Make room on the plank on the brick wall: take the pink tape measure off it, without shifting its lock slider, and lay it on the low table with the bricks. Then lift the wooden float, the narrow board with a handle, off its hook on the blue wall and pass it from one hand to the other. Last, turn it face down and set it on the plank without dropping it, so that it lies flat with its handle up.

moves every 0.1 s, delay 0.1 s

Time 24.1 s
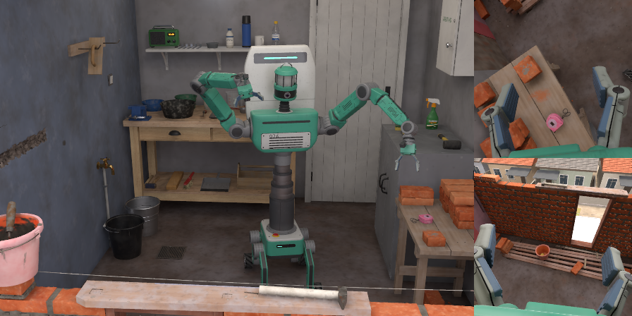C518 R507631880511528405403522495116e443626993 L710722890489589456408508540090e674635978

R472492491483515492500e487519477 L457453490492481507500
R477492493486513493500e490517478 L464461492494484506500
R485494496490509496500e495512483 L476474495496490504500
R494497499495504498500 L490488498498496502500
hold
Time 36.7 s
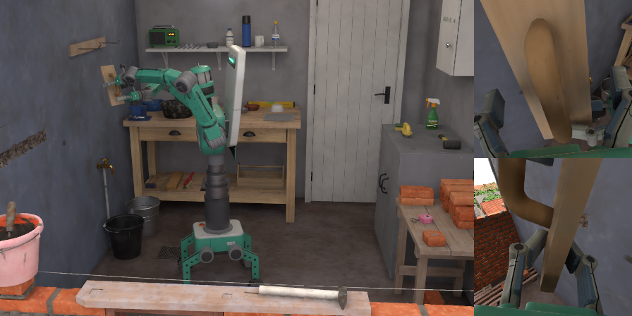C518 R317652999430500428433535566017e378645999 L312631999433535566570500571116e427617947

L495502505500500500460
L500499501500500500460
hold
hold
L502498499500500500460
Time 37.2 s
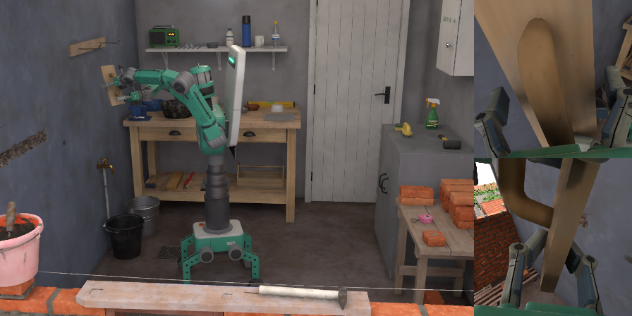C518 R317652999430500428433535566017e378645999 L311632999433535566570500571097e425618948

L501499499500500500460
L501499499500500500490
L502498499500500500490
L502498499500500501490
hold
hold
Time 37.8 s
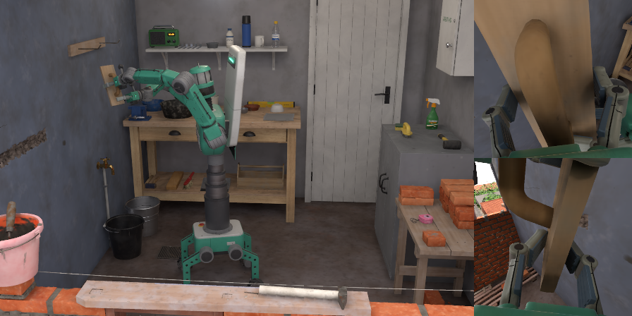C518 R317652999430500428433535566017e378645999 L311632999433535566570500571088e425618948

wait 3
L502498499500500500500
hold
hold
R502498500499500500539
hold
R502498500500500501500
hold
hold
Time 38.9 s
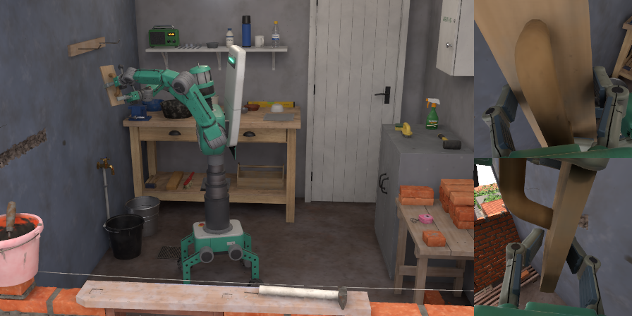C518 R317652999430500428433535565037e378646999 L311632999433535566570500571088e425618948

hold
R505499503 L500497497
R511499510 L495498492
R517498516 L491499486
R521498520 L488499482
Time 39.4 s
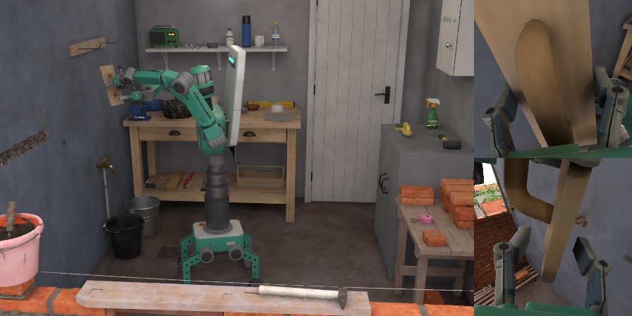C518 R320652999430500428433535565056e379646999 L309632999433535566570500571088e423619947

R523498521 L487502472499499498500
R523498522 L488509457498498495500
R521498522e515500522 L490514444497497493500
R518499521 L490516437496496492500
R515499521 L491517435495495491500
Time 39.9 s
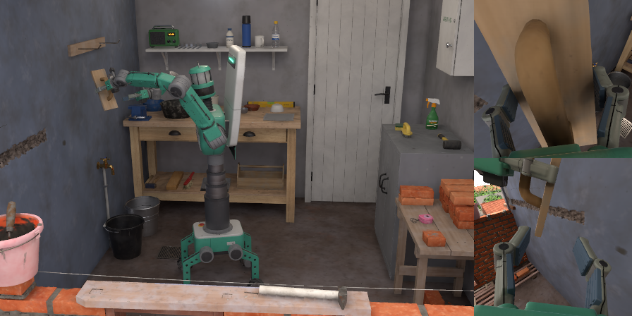C518 R330652999430500428433535565056e386646999 L302636999434541563568498573088e420622941

R512499522 L491518434495495491500
R509498523 L493519435495495491500
R507498523 L497518435496495491500
R507498522 L500518435495496491500
R508498522 L503517435495496491500
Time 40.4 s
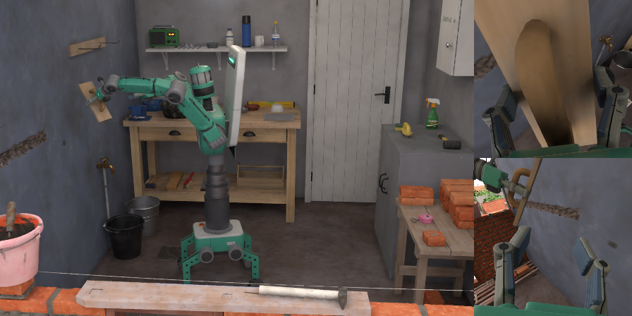C518 R336652999430500428433535565056e393649999 L297646965437557553561493579088e416627932

R507498520 L506518436495495491500
R506499517 L510518436495495492500
R504499511 L513518436495496492500
R503498505 L516518436496496491500
L518518437496495491500
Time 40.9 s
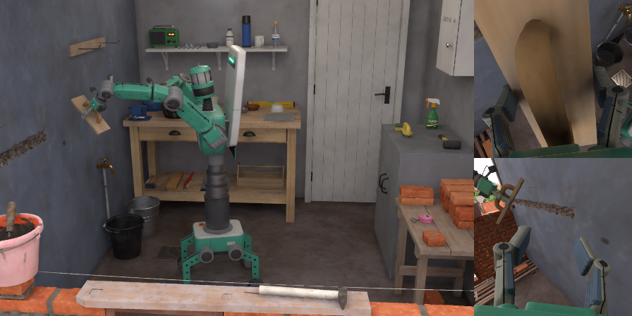C518 R338652999430500428433535565056e400654999 L301658927445572542553491584088e412636921

L521518438495495491500
L525517440495496491500
L528517442495496491500
L531518444495496491500
L534518445495496491500
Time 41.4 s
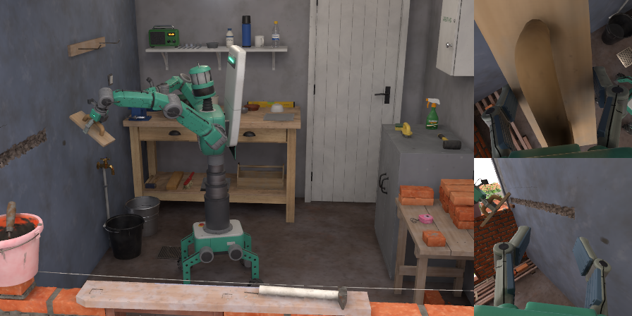C518 R338652999430500428433535565056e400654999 L311667897453582533545490589088e412642914

L536517447495495491500
L539517448495495491500
L542517450495496491500
L544517452495496491500
L546517455495496491500
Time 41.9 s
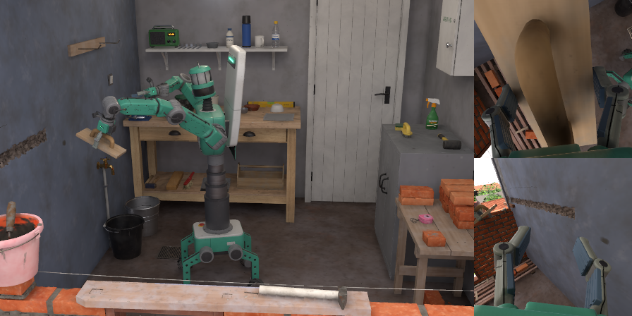C518 R338652999430500428433534565056e400654999 L329678867465591522536491593088e416647904

L549517458494496491500
L551516461494495490500
L553516463495495490500
L554516466495496491500
L556517468495496491500e522495492
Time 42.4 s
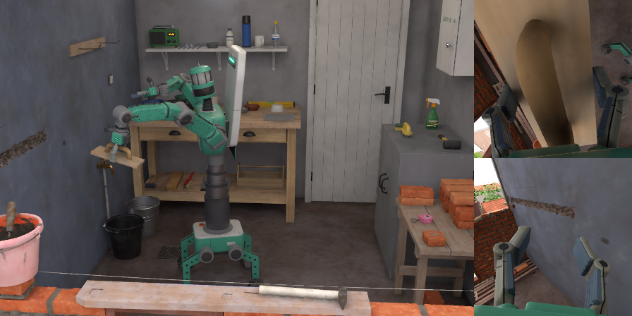C518 R339652999430500428433534565056e400654999 L357690842482598511526494596088e430647895

L559516469495496490500e521496493
L559516470495495490500
L553515473495496491500
L544512478496497493500
L530507486497498495500
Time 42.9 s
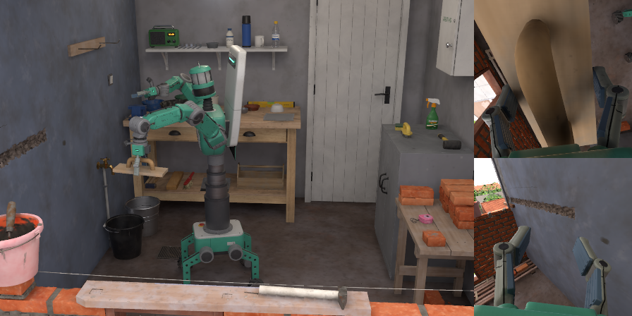C518 R339652999430500428433534565056e400654999 L384699826496600502519498598088e440646891

L514501495
hold
hold
hold
hold
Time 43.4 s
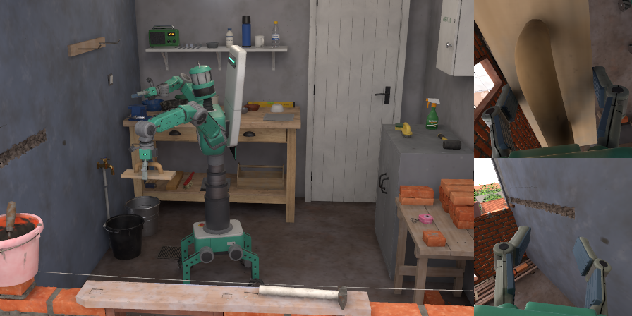C518 R338652999430500428433534565056e400654999 L391702822500600500517500599088e443646890

hold
R502498502 L500496503
R502498503 L500495504
L500496504
hold
hold
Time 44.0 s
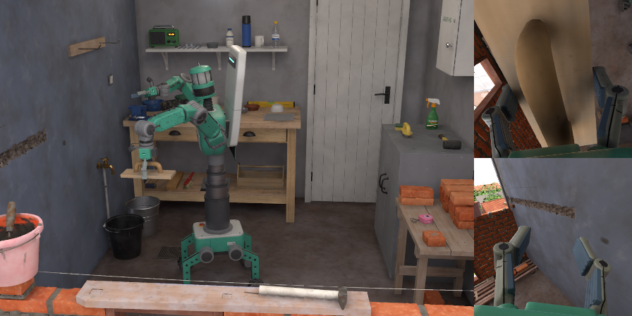C518 R339652999430500428433534565056e401654999 L391702823500600500517500599088e443645891

hold
B500501500
B500505500
B501511500
B502517501
B502523502
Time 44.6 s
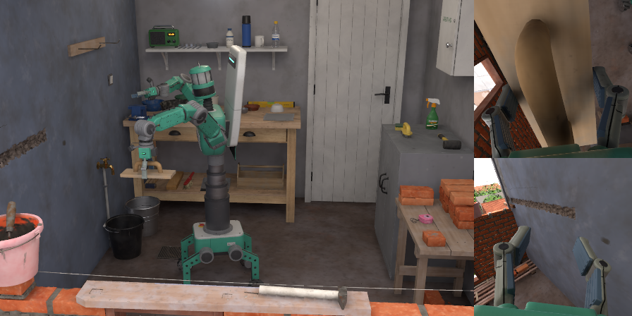C518 R339652999430500428433535565056e401654999 L391701821500600499517501599088e443645889

B502529502
B502534502
B503539502
B503544502
B504549503
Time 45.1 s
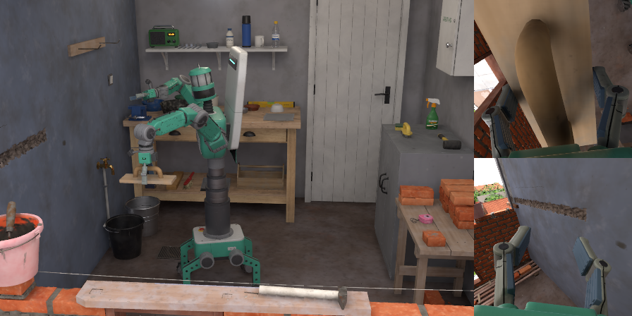C518 R340652999431500428432535565056e401654999 L394701800500600500516500599088e445646867

B504553503
B505557503
B505561504
B505565504
B505568504
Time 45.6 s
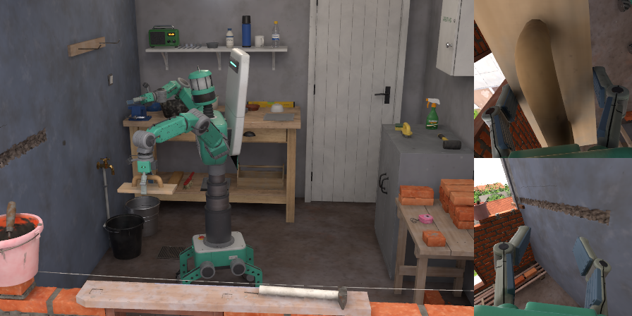C518 R342652994432500427431535564056e401654999 L399701768500600500515500599088e449646836

B505570504
B505572504
B505574505
B506575505
B506575504
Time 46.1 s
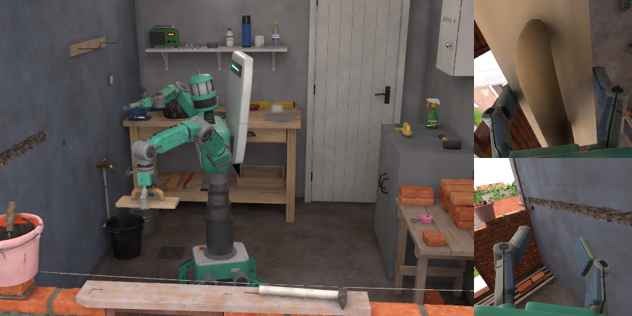C518 R345652957433500426430535563056e402654999 L405701732500600500513500599088e454645806

B506575504
B505575505
B506575505
B506573504
L501496502 B505571504
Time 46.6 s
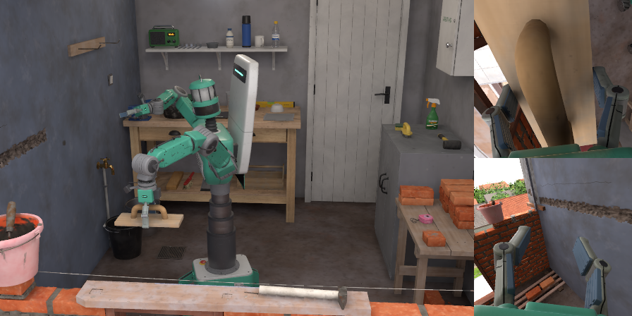C518 R349652915434500425429534562056e404654999 L413702691500600500512500599088e460646765

B505569504
B505566504
B505563504
B504560504
B504556503
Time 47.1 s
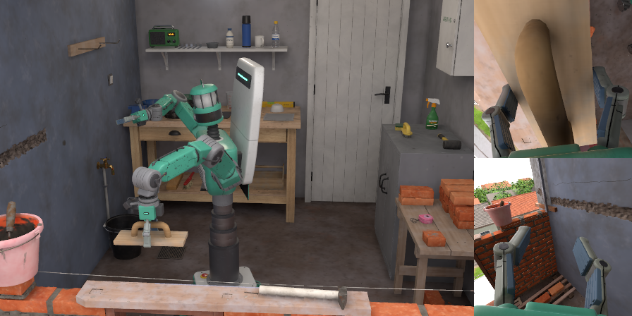C518 R353652877435500424428534561056e406654999 L421702654500600500510500599088e467645729

B504551503
B504546503
B503542503
B503537502
B503531502
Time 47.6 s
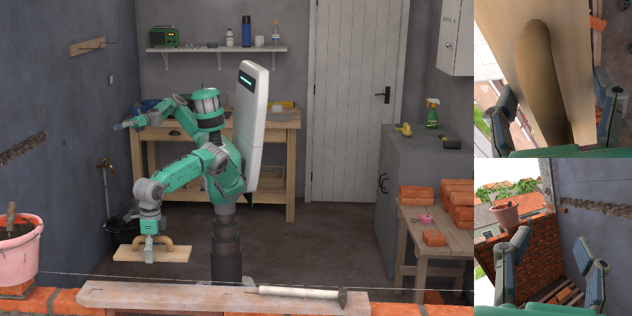C518 R356652851436500423428534560056e408654979 L426702629500600500509500600088e472645703

B502526501
B501520501
B501514501
B501508501
hold
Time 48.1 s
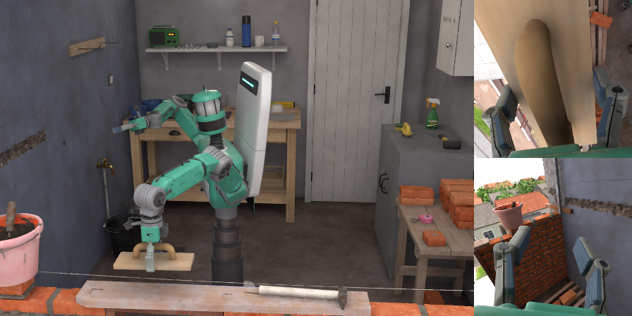C518 R358652839436500423427534560056e410655966 L429702617500600500509500600088e475644691

hold
hold
hold
hold
hold
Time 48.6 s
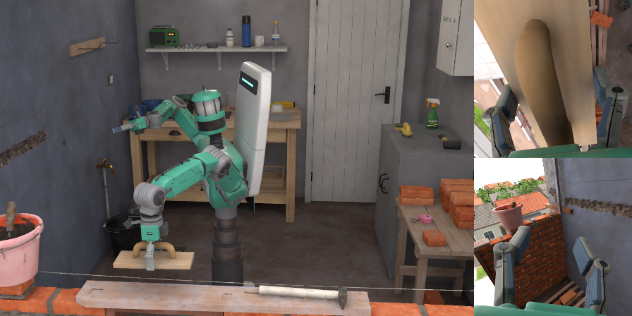C518 R358652840436500423428535560056e410654965 L429701618500600500509500600088e475645690

hold
hold
hold
hold
L502511502
L503525503
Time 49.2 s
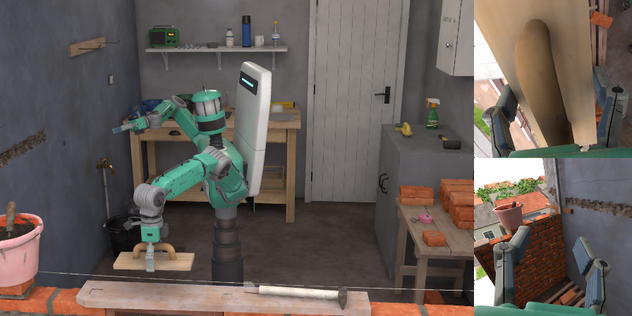C518 R358652839436500423428534560056e409654964 L429702617500600500509500600088e475645689

L504534502
L503535502
L503533502
L502528502
L501521502
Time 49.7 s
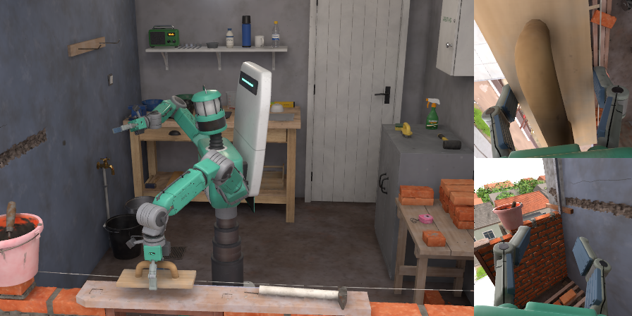C518 R358652839436500423427534560056e409654964 L430721617500600500509500600088e477649686

L501514502
L501505502
L501499502
hold
hold
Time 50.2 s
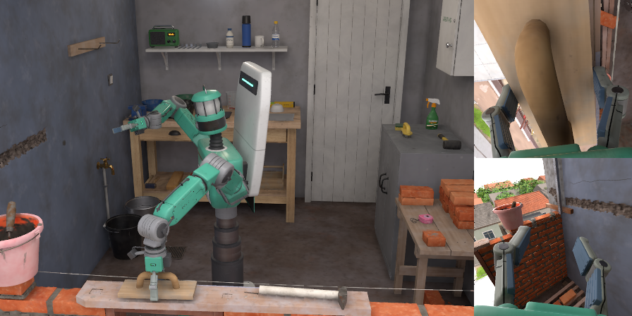C518 R358652839436500423427534560056e409654965 L430727617500600500509500600088e476650686

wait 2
L501498502
L501500502
L501503502
L501503501
L501503501
L501505501
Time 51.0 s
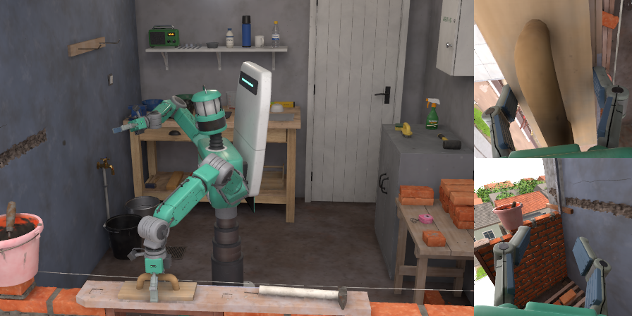C518 R358652839436500423427534560056e409654965 L430729617500600500509500600088e476651685

L501498501
hold
hold
hold
hold
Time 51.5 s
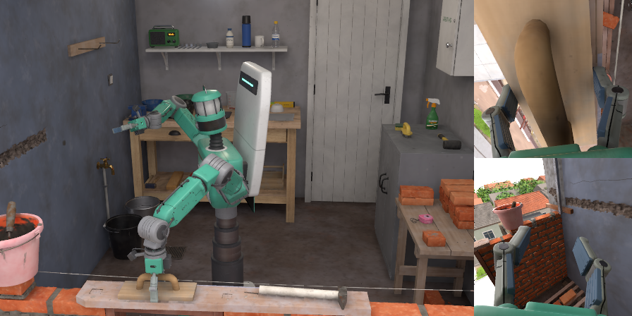C518 R358652839436500423428534560056e409654964 L430729617500600500509500600088e476651685

hold
L501498502499500500511
hold
hold
hold
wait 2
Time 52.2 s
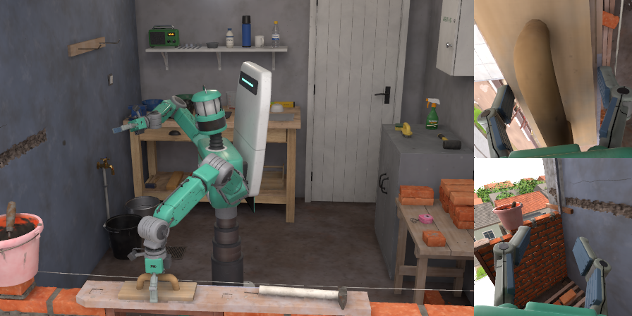C518 R358652839436500423427534560056e409654964 L430729617500600500509500600099e476651685

L501497501
L501488501
L501475501
L501463502
L501458503
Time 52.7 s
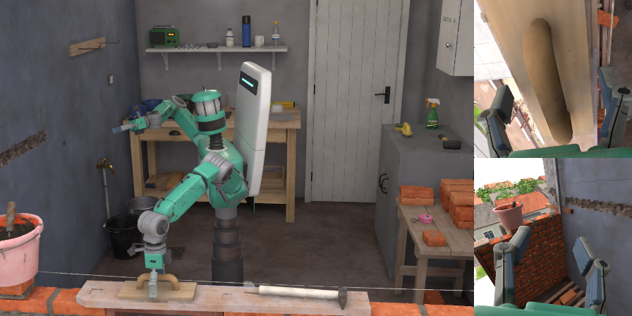C518 R358652839436500423427534560056e409654964 L430723617500600499509501600099e477649686

L501456503
L502455504
L505457511
L508460519
L510465523
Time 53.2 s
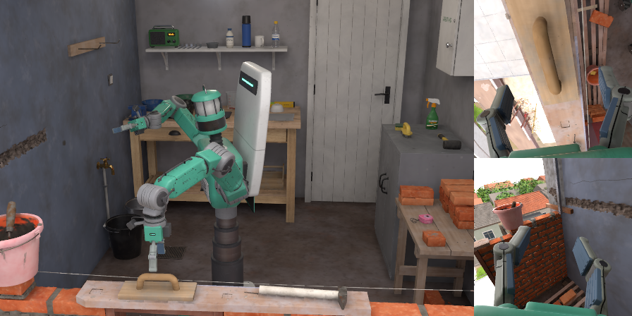C518 R358652839436500423427534560056e409654965 L431701620500600499509501600099e477642691

L509472521
L506483514
hold
hold
hold
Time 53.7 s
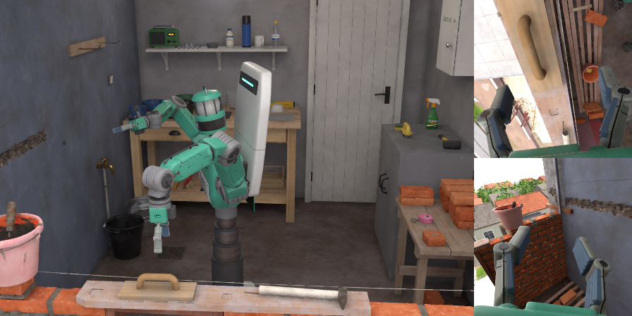C518 R358652839436500423427534560056e409654964 L434691627500600499509501600099e483634697

hold
hold
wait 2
L501499502
hold
hold
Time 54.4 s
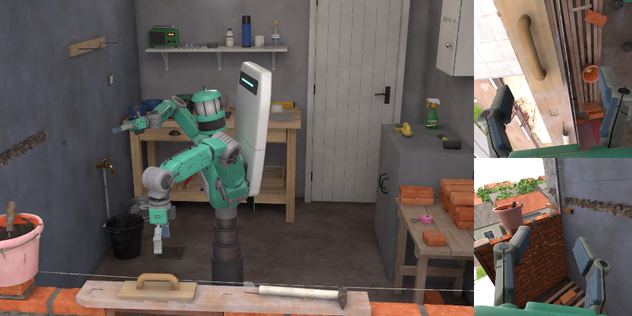C518 R358652839436500423427534560056e409654964 L434692627500600499509501600099e483634697

hold
hold
hold
hold
hold
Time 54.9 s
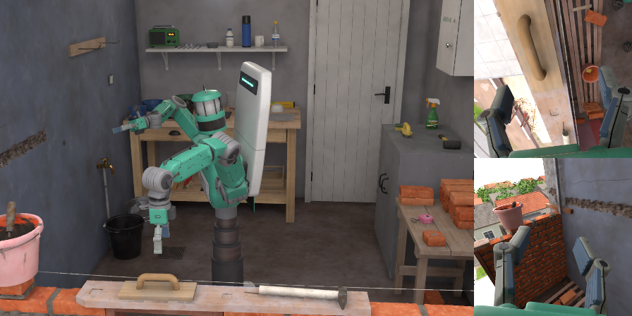C518 R358652839436500423427534560056e409654964 L434692627500600499509501600099e483634697

hold
hold
hold
hold
hold
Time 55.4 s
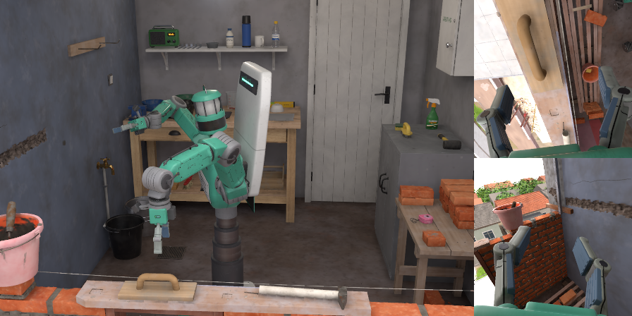C518 R358652839436500423427534560056e409654964 L434692627500600499509501600099e483634697

done
